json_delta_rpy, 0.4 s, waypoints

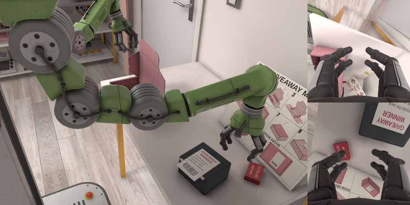R 573 -345 828, -1 1 -100, -47 88 1, 63, tips 19 -40 146, 18 40 146, -18 40 146, -18 -40 146. L 499 393 891, 24 -29 -92, 92 37 13, 31, tips 18 24 146, 18 -23 147, -18 -24 146, -18 24 146. Base. Camera 47 -761 1434, 37 73 -58, 89 -45 2

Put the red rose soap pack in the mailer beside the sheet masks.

{"right": {"position": {"x": 24.0, "y": -57.5, "z": -4.3}, "rotation": {"roll": -0.2, "pitch": -0.6, "yaw": 5.0}, "thumb": {"thumb_x": 0.0, "thumb_y": -0.2, "thumb_z": 0.0}, "middle": {"middle_x": 0.0, "middle_y": 0.3, "middle_z": 0.0}, "ring": {"ring_x": 0.0, "ring_y": 0.5, "ring_z": 0.0}}, "left": {"position": {"x": 0.5, "y": 0.1, "z": -0.4}, "rotation": {"roll": -0.2, "pitch": -0.1, "yaw": -0.1}, "thumb": {"thumb_x": 0.0, "thumb_y": -0.7, "thumb_z": 0.4}, "index": {"index_x": 0.0, "index_y": -0.3, "index_z": 0.1}, "middle": {"middle_x": 0.0, "middle_y": -0.6, "middle_z": -0.1}, "ring": {"ring_x": 0.0, "ring_y": -0.1, "ring_z": 0.0}}, "base": {"forward": 0.1, "left": -0.1, "turn_left": 0.0}}
